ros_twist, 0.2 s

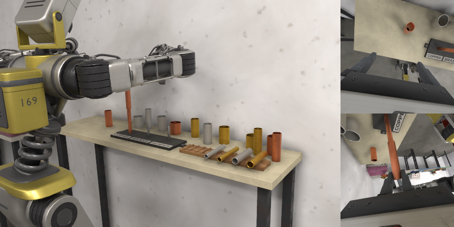R 451 70 220, -36 70 -62, -89 -45 0, 21. L 389 304 191, 18 0 -98, -2 -100 0, 110. Base. Camera -481 -879 393, 77 60 -22, 61 -79 -4

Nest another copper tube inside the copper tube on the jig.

right_twist: {linear: {x: -0.002, y: -0.002, z: -0.094}, angular: {x: 0.00, y: 0.00, z: 0.00}}
right_gripper: {position: 0.000}
left_twist: {linear: {x: 0.000, y: 0.000, z: 0.000}, angular: {x: 0.00, y: 0.00, z: 0.00}}
left_gripper: {position: 0.110}
cmd_vel: {linear: {x: 0.000, y: 0.000}, angular: {z: 0.00}}
